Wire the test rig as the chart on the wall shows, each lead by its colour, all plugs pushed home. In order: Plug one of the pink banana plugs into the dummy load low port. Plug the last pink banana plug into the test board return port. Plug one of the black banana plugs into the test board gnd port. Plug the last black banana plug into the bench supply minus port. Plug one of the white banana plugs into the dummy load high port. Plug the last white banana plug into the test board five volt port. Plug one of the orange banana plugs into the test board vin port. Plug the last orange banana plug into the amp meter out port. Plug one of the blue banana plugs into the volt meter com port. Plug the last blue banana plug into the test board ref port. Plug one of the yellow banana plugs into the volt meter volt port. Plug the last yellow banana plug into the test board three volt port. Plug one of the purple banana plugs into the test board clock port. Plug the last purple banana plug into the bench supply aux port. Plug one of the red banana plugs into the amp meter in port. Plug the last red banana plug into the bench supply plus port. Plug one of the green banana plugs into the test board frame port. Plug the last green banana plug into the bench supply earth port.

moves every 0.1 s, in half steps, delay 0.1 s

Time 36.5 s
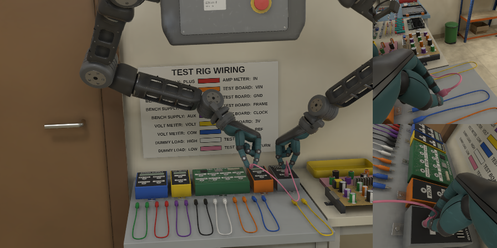C513 R572633655497600498407498537000t515539624i516556625m506544565r490542557e652526610 L539617618502587450400500496000t515463625i516442626m507456563r490458556e430544634

hold
R502518492
hold
R502520490
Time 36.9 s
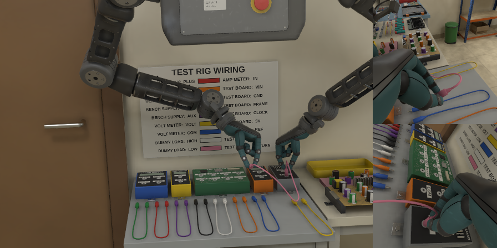C513 R572633655497600498407498537000t515538624i516556625m506544565r490542557e651526610 L539617618502587450400500496000t515463625i516442626m507456563r490458556e430544634

hold
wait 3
R499500498t501504499i501496499
Rt500501500i500499500
R498504500t500498500i500501500
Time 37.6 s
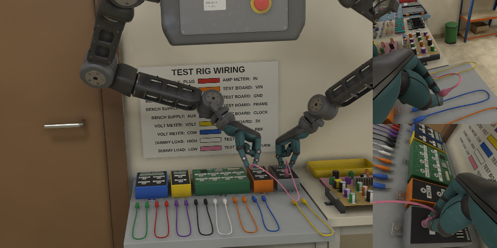C513 R572633655497600497407499537000t514538624i516557625m506544565r490542557e652526610 L539617618502587450400500496000t515463625i516442626m507456563r490458556e430544634

R498498500t500496500i499504500
R500474502t500492500i499507500m500500501r500500501
R500446502t501489500i499509500m500498503r500499504
R497424495509496498500t500493500m500498504r500499505
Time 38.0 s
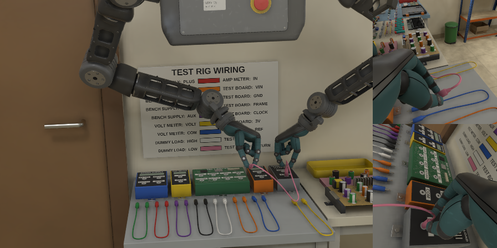C513 R572627655497600497407499537008t515530624i515563625m506544566r490542559e653523609 L539617618502587450400500496000t515463625i516442626m507456563r490458556e430544634

R491420479517492496500t500497500m500498504r500499505
R485434453526490494500i500501501m500500502r500499504
R483454436531490493500m500500502r500499503
R482470427530490495500m500500502
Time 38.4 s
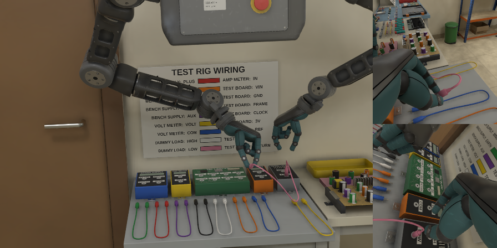C513 R569613647501599514405497531013t515527624i515567626m507542570r490540565e659516601 L539617618502587450400500496000t515463625i516442626m507456563r490458556e430544634

R482480425530488495500m500500502r500500501
R482484425531488493500m500500502
R483488423531488493500m500501502e499504423
R481488423533490494500e496504418
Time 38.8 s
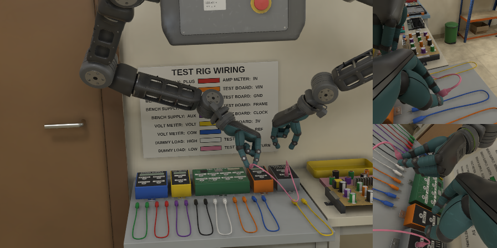C513 R566609633502594535403494522012t515527624i515567626m507542572r490540566e660516587 L539617618502587450400500496000t515463625i516442626m507456563r490458556e430544634

R482488417533488494500e488502410
R479486414534488494500m500501501e484498403
R481488414533488492500e478494399
R478488418533488492500e476496415
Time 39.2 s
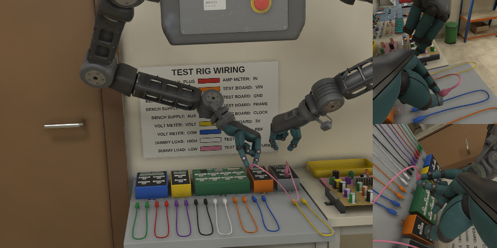C513 R562605616502583556401494513013t515527624i515567626m507543574r490540566e657515567 L539617618502587450400500496000t515463625i516442626m507456563r490458556e430543634

R466490425533486492500e476508442
R449492435535486492500e474528466
R430496457537486493500e462550470
R422504476534486494500e449562464
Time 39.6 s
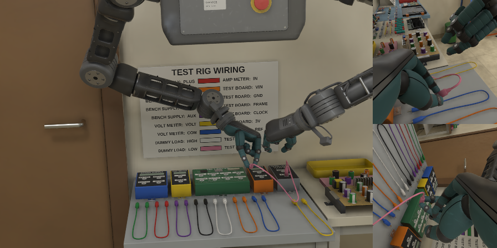C513 R549603604500564577400498501013t515527624i515567626m507543574r490540566e650520557 L539617618502587450400500496000t515463625i516442626m507456563r490458556e430543634

R426520491532488496500
R440536499526490494500
R466540506516494496500
R488534507
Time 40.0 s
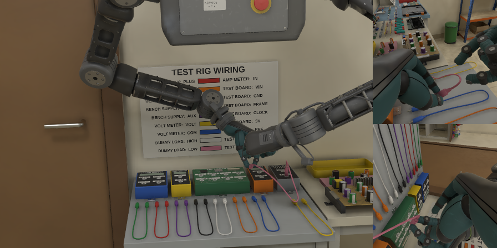C513 R539608603497551586400501496013t515527624i515567626m507543574r490540566e640533553 L539617618502587450400500496000t515463625i516442626m507456563r490458556e430544634

R499520504
R502508500
hold
hold
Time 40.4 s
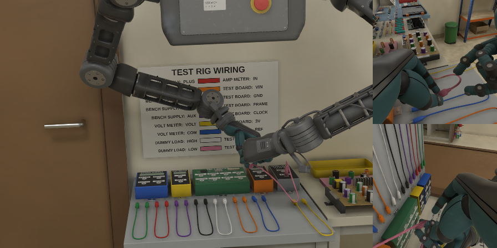C513 R539611604497551586400501496013t515527624i515567626m507543574r490540566e639534553 L539617618502587450400500496000t515463625i516442626m507456563r490458556e430544634

R499518527t500504501i500494500
R498532547
R498524541t500504500i500493500
R498508514t501506500i501493500
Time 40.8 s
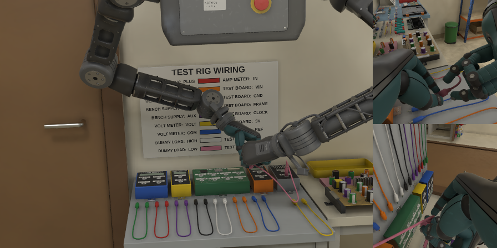C513 R538615611497551586400501496006t515531625i515561626m507543574r490540566e637538555 L539617618502587450400500496000t515463625i516442626m507456563r490458556e430544634

Rt500506500i501493500
Rt500505500i501493500
R500500500t500506499i500498499
Rt500502499i500495499
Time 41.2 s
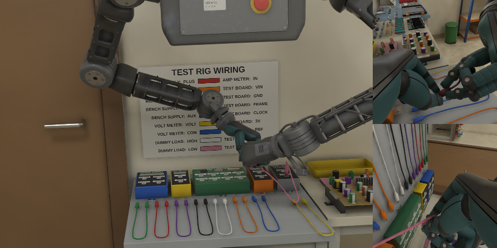C513 R538615610497551586400501496000t515536625i516556627m507543574r490540566e637538555 L539617618502587450400500495000t515462625i516442626m507456563r490458556e430544634

Rt500506498i501491497m500500499r500500499
Rt501507497i502488496m500500497r500500497
Ri502490497
Rt501508498m500500497r500500497
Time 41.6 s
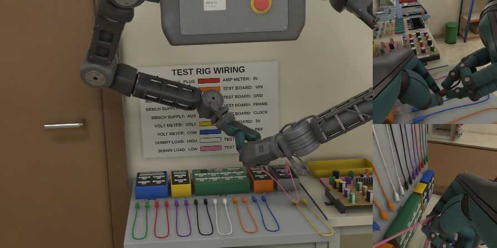C513 R538615610497551586400501496000t515537624i516554626m507543571r490540563e637538555 L539617618502587450400500495000t515462625i516442627m507456563r490458556e430544634

Rm500500497r500500497
Rm500500497
Rt501508498i501490497m500500497r500501497 Lt501491497i501510497m500499499r500499500
Lt500497499i500504499m500499500
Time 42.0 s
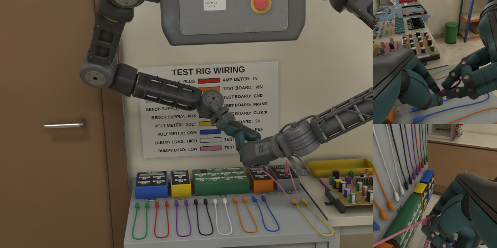C513 R538615610497551586400501496000t515537624i516554626m507544567r490541559e637538555 L539617618502587450400500496000t514462625i516441627m507455563r490457556e430544634

Rm500501498 Lt500501500i500499500m500501500r500501500
Lt500503500i500497500m500501500r500501500
Rt501510497i502490496m500501498r500501499 Lt500505500i500496499
Lt501507500i500495499m500499504r500501504
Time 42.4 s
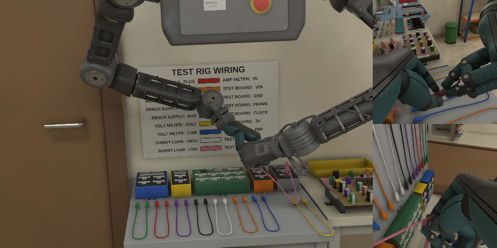C513 R539615610497551586400501496000t515537625i516553626m507545566r490542558e637538555 L539617618502587450400500496003t514465625i515438627m507456563r490458556e430544634

Rt501509498i502491497r500501499 Lt501504499i500497498m500501504r500501506
Rt501506498i501493498 Li500500499m500501508r500500507
Rt500506498m500499502r500499501 Li500502500r500501506
Rr500499502 L500498502m499500505
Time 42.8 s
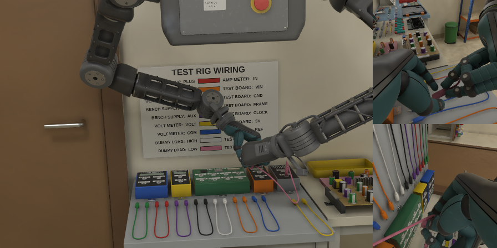C513 R539615610497551586400501496000t515537625i517553626m507545565r490542558e637538555 L539617618502587450400500496008t515469624i516436625m507457571r490459564e430544634

Rm500499502r500499502 L500494502i500502500
L499480510m500500502r500500501
L496468517
L475470516m500499501
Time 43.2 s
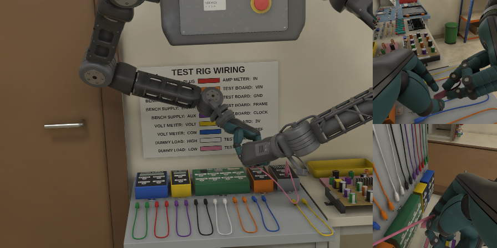C513 R539615610497551586400501496000t515537625i517553626m507544567r490541560e637538555 L538613620502587450400500496007t515469624i516437625m506457574r490460566e429542635

L451482506504500501500
L434498491516500502500
R499500506498500501500 L432508483529500501500
R498498522485504500500 L432512474535500501500
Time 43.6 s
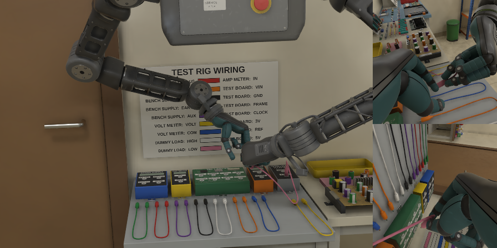C513 R538615611497552585400501496000t515537625i517553626m507544567r490541560e637538556 L526612620502592460400500495007t515469624i516437625m506456574r490460566e417537631

R496494540475506502500 L434512475537502501500
R493490544472506503500e488502489 L440512476534502503500
R495488542474506504500e507512529 L447512480531500502500
R498490539474506504500e520516557 L453512482529500501500
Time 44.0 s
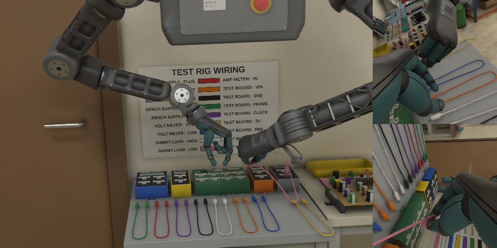C513 R538614620499568573400498501000t515537625i517553626m507544567r490541560e636538555 L513615615501599486400500496007t515469624i516437625m506456574r490460566e405535620

R497494536477506502500e520516565 L455512484527500501500
R495496534477504502500e517516569 L460510486522500502500
R494496538475506502500 L473506491514500502500
R497492545470506503500 L488502497
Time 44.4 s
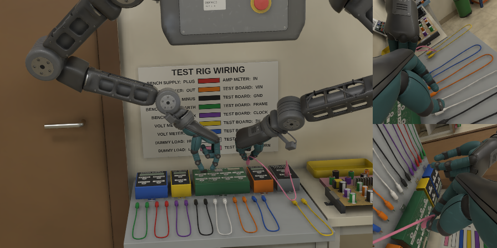C513 R537614626501578562400497504000t515537625i517553626m507544567r490541560e640542569 L506617613500600499400500495007t515469624i516437625m506456574r490460566e398533610

R497492553466508504500 L498500500502500500500
R496492557464508503500
R494492556462508505500 L500500500
R494492556462508505500
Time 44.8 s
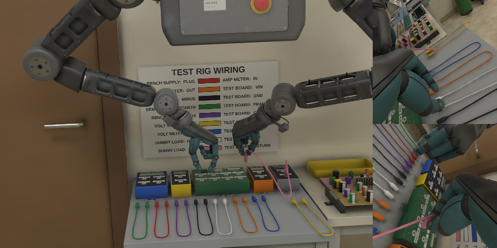C513 R536613637501591541401497510000t515537625i517553626m507544567r490541560e641544588 L505617613500600500400500495007t515469624i516437625m506456574r490460566e398533609

R495498559462508503500
R494504556462508505500
R495512552462508505500
R496524547466508504500
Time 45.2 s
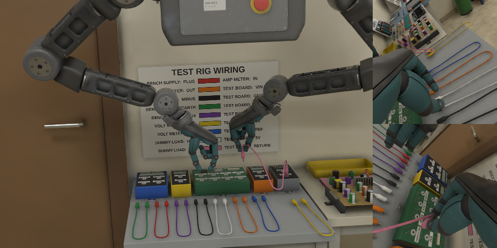C513 R535615649501599512401499517000t515537625i517553626m507544567r490541560e639544604 L505617613500600500400500495007t515469624i516437625m506456574r490460566e398533609

R496538538472506503500
R497546526481504503500
R499544512489502501500
R499532504
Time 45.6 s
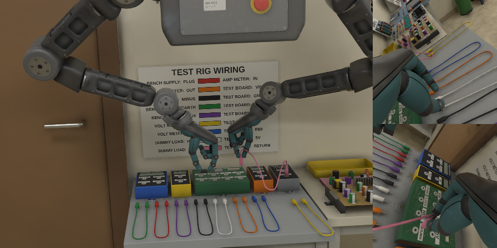C513 R534623653500600500402500520000t515537625i517553626m507544567r490541560e634546611 L505617613500600500400500495007t515469624i516437625m506456574r490460566e398533609

R500516502
hold
R500500500
hold
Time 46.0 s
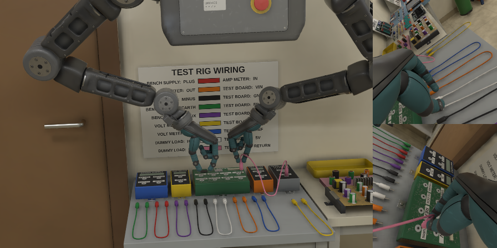C513 R534625653500600500402500520000t515537625i517553626m507544567r490541560e633547611 L505617613500600500400500495007t515469624i516437625m506456574r490460566e398533609

hold
hold
R499508498
R497516497
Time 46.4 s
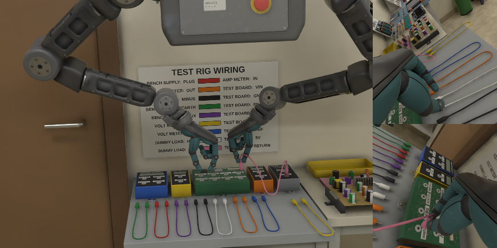C513 R534625653500600500402500520000t515537625i517553626m507544567r490541560e633547611 L505617613500600500400500495007t515469624i516437625m506456574r490460566e398533609

R496520499
R495518503
R497514503
R497512503
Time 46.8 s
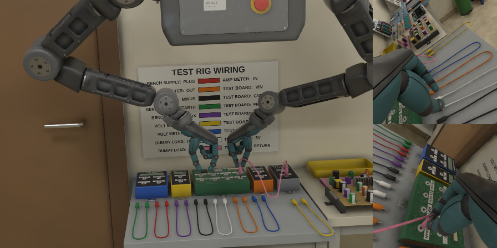C513 R533629653500600500402500520000t515537625i517553626m507544567r490541560e631549611 L505617613500600500400500495007t515469624i516437625m506456574r490460566e398533609

hold
hold
hold
R500502500
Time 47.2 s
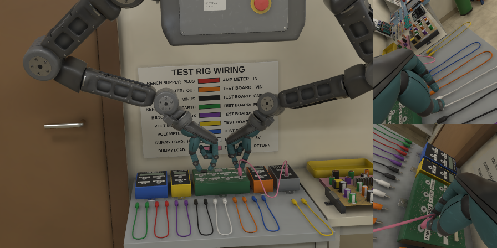C513 R533630653500600500402500520000t515537625i517553626m507544567r490541560e631549612 L505617613500600500400500495007t515469624i516437625m506456574r490460566e398533609

hold
R502508499
R507518498
R509524496t501507498m500500501
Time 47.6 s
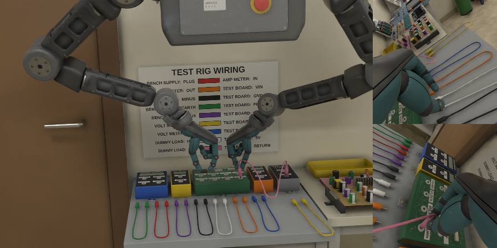C513 R533631653500600500402500520000t515537625i517553626m507544567r490541560e631549611 L505617613500600500400500495007t515469624i516437625m506456574r490460566e398533609

R507524496t501508498i501491497
R506526493t501509498m500501499r500500499
R506526493i501490497m500501498r500501499
R506526491i502490497
